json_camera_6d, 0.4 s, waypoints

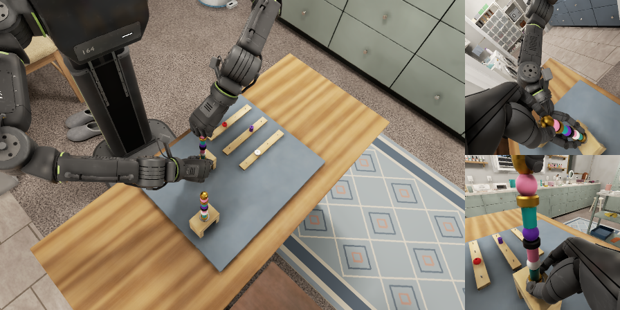R -85 16 913, 8 -17 98, 98 20 -5, 8, tips 17 23 104, 14 49 104, 5 38 52, -8 36 47, -18 35 43. L -75 -61 793, -6 48 87, 75 -55 36, 6, tips 13 -26 104, 14 -52 106, 6 -37 53, -9 -35 48, -18 -35 43. Base. Camera 892, 7 -49 -87
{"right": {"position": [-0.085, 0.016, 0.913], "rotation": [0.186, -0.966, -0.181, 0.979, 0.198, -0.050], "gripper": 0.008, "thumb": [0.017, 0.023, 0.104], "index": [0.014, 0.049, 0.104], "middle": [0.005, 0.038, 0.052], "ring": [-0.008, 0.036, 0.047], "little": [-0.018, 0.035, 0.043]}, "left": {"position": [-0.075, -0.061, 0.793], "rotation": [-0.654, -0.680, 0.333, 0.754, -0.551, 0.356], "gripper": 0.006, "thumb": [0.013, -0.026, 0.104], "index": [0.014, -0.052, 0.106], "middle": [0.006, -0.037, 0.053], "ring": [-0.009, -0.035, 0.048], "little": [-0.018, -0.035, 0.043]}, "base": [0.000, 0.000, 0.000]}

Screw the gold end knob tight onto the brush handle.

{"right": {"position": [-0.087, 0.019, 0.920], "rotation": [0.189, -0.965, -0.179, 0.979, 0.199, -0.041], "gripper": 0.000, "thumb": [0.014, 0.038, 0.100], "index": [0.016, 0.037, 0.100], "middle": [0.005, 0.038, 0.052], "ring": [-0.008, 0.036, 0.047], "little": [-0.017, 0.034, 0.044]}, "left": {"position": [-0.076, -0.060, 0.792], "rotation": [-0.373, -0.820, 0.434, 0.925, -0.292, 0.242], "gripper": 0.008, "thumb": [0.013, -0.024, 0.104], "index": [0.014, -0.053, 0.106], "middle": [0.006, -0.037, 0.054], "ring": [-0.008, -0.034, 0.048], "little": [-0.018, -0.034, 0.044]}, "base": [0.000, 0.000, 0.000]}
